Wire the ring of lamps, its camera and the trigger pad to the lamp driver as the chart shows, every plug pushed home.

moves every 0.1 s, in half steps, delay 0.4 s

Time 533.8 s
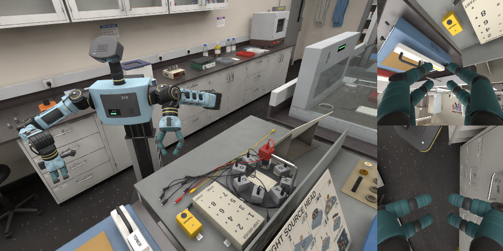C531 R347656406500600500558500418022t518481609i519519609m481519609r481481609e292617457 L475609389496576435600503497024t519521631i519480631m481480631r481520631e526600476

L382494521500526500500
L382494521499526498500
L382494521499526498500
L383494523500524500500
L383496523500524500500
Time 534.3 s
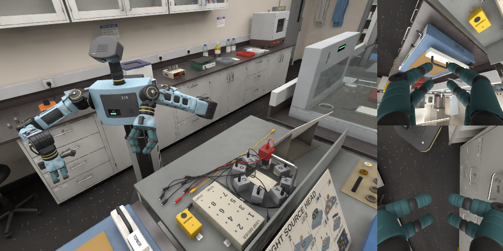C531 R347656406500600500558500418022t518481609i519519609m481519609r481481609e292617457 L448608392484576437598502478024t519521631i519480631m481480631r481520631e517602460

L387502521500524500500
L391512520500524500500
L401530519500522500500
L411548517500520500500e450514477
L421568516500518500500
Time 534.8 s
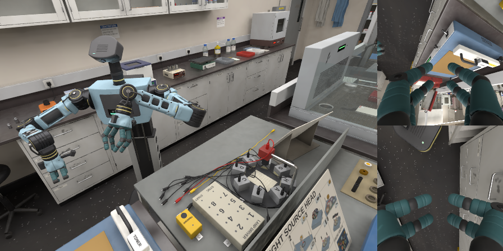C531 R347656406500600500558500418022t518481609i519519609m481519609r481481609e292617457 L420607396474577441592501460024t519521631i519480631m481480631r481520631e502602444

L433576514500516500500
L457558510
hold
hold
hold
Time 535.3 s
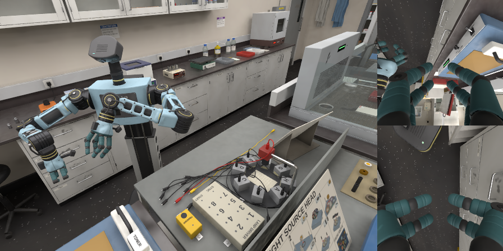C531 R347656406500600500558500418022t518481609i519519609m481519609r481481609e292617457 L398617400466577447584500446024t519521631i519480631m481480631r481520631e488604437

hold
hold
hold
hold
R499498503
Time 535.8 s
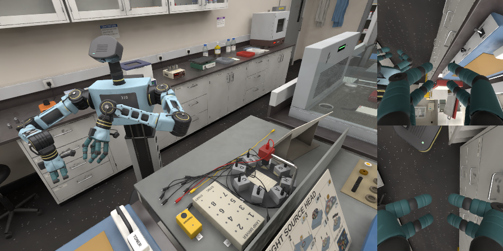C531 R347656406500600500558500418022t518481609i519519609m481519609r481481609e292617457 L394623400464577448582500443024t519521631i519480631m481480631r481520631e485607436

hold
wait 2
R503500501 L477534508500506500500
L453568510500510500500
L437590513500514500500
L437588513500512500500
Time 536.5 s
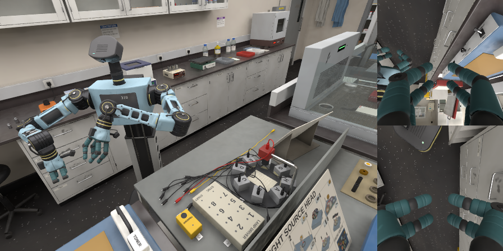C531 R346656406500600500558500418022t518481609i519519609m481519609r481481609e292617457 L394623400464577448582500443024t519521631i519480631m481480631r481520631e485607436

L458562512500510500500
hold
hold
hold
hold
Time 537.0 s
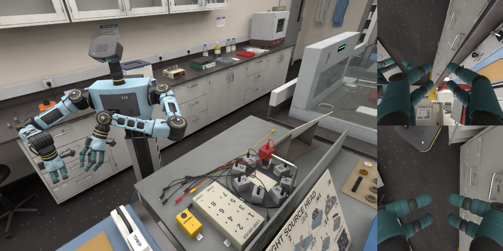C531 R346656405500600500558500418022t518481609i519519609m481519609r481481609e292617457 L384637402461578451578500438024t519521631i519480631m481480631r481520631e480614435

R501498502 B500501501
B497507508
B493518521
B488530535
B483540548
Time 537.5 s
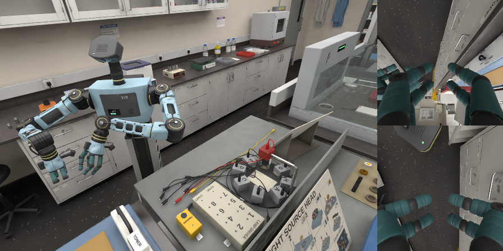C531 R346656406500600500558500418022t518481609i519519609m481519609r481481609e292617457 L382640402460578451577500436024t519521631i519480631m481480631r481520631e478615435

B479548558
B476554564
B475556566
B475554565
B477550560
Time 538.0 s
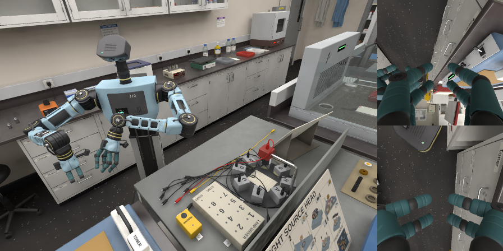C531 R375656406500600500568500426022t518481609i519519609m481519609r481481609e320617449 L411640407466578447584500446024t519521631i519480631m481480631r481520631e508615456

B481544552
B486535541
B491523528
B496510513
hold
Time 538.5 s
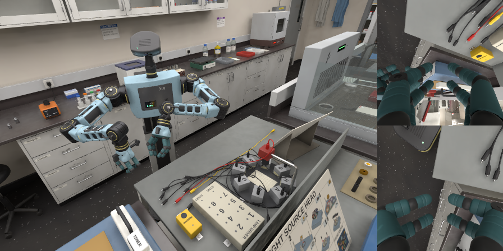C531 R426656417500600500582500443022t518481609i519519609m481519609r481481609e357617447 L461640426478577441594500466024t519521631i519480631m481480631r481520631e540615489

hold
hold
hold
hold
hold
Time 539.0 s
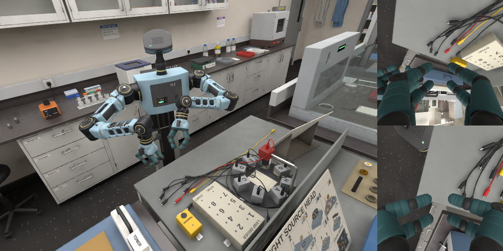C531 R446656424500600500587500450022t518481609i519519609m481519609r481481609e374617447 L480640436484577439597500474024t519521631i519480631m481480631r481520631e552615506

hold
hold
L498500501
hold
hold
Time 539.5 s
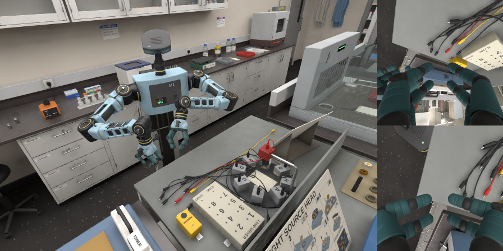C531 R446656424500600500587500450022t518481609i519519609m481519609r481481609e374617447 L479640436484577439597500474024t519521631i519480631m481480631r481520631e552615506

L520494510509488501500
L539490516520476502500
L553488520527468504500
L556488521527464504500
L558486522527464504500
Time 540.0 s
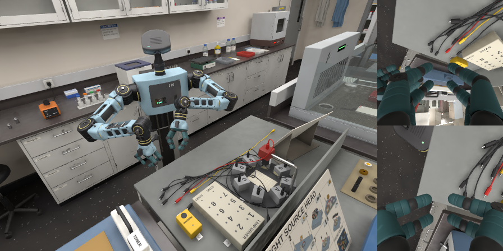C531 R445656424500600500587500450022t518481609i519519609m481519609r481481609e374617447 L479640436484578439597500474024t519521631i519480631m481480631r481520631e552615506

L558486522528464501500
L558488522528466503500
L558488522528464503500
L556488523528464503500e510480503
L556488523528464501500e514464504
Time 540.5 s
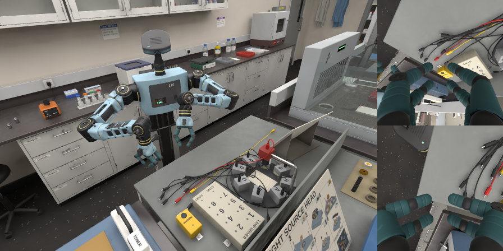C531 R445656424500600500587500450022t518481609i519519609m481519609r481481609e374617447 L489638440494587451600505497024t519521631i519480631m481480631r481520631e554613507

L559488524528466501500e522448509
L559488524528466503500e523440511
L559488524528464503500e522440514
L555488524527466504500e517448513
L537490517518478502500e511466509
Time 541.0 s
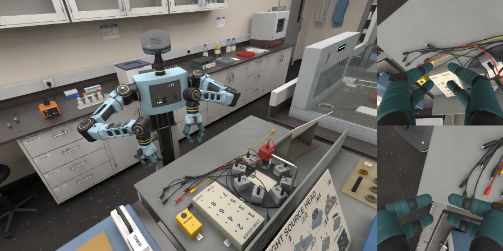C531 R445656424500600500587500450022t518481609i519519609m481519609r481481609e374617447 L502636445502596470596506526024t519521631i519480631m481480631r481520631e556609508

L518494511509490501500e504482507
hold
hold
hold
hold
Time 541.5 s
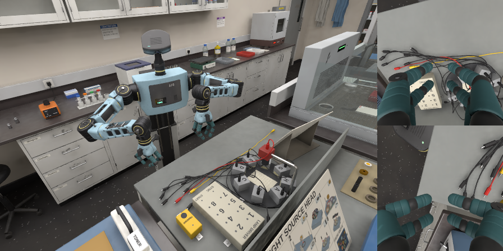C531 R445656424500600500587500450022t518481609i519519609m481519609r481481609e374617447 L515634450504600492586501550024t519521631i519480631m481480631r481520631e561597511

hold
L499500503
hold
hold
L501500502
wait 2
L508498487496514499500t500506500i500494500m500493500r500506500
L516498473491528499500i500493500r500507500
L521500463489536499500t500505500m500494500
L521504461489538499500
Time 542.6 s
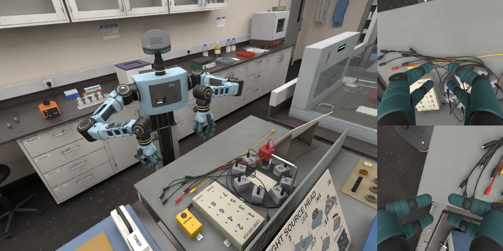C531 R445656424500600500587500450022t518481609i519519609m481519609r481481609e374617447 L515634450504600492586500551024t519521631i519480631m481480631r481520631e561596511

L521516461489538499500
L521530461487540500500
L521544461487540500500
L523552461487540500500
L521560463487538500500
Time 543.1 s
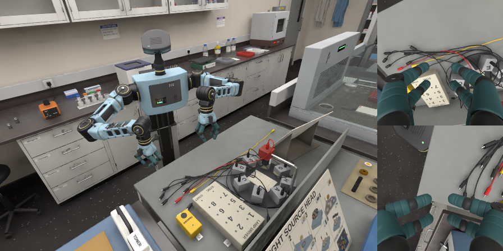C531 R445656424500600500587500450022t518481609i519519609m481519609r481481609e374617447 L519634443502599486595502530037t519527631i519473631m481473631r481527631e561597512

L521564463487538500500
L522566465487538500500
L524566464487540500500
L524566464487540498500
L521564463487540498500
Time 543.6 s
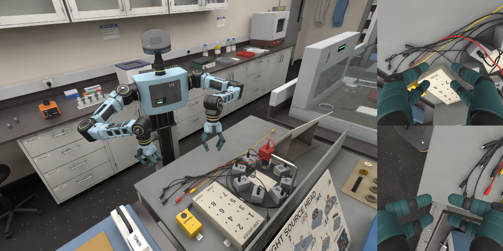C531 R445656424500600500587500450022t518481609i519519609m481519609r481481609e374617447 L523644434497598478600504502038t519527631i519473631m481473631r481527631e562602512

L522560465487538500500
L521554468487536500500
L514536478489524499500
L508516491494512500500
hold
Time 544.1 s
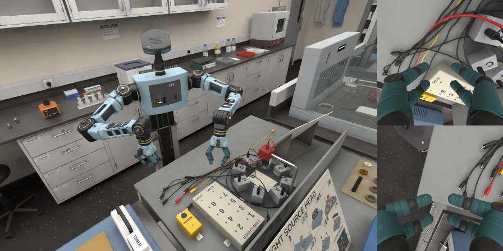C531 R445656424500600500587500450022t518481609i519519609m481519609r481481609e374617447 L528659425489596472595502470038t519527631i519473631m481473631r481527631e561609513

hold
hold
L503516497
L506534492
L509546489e483512487
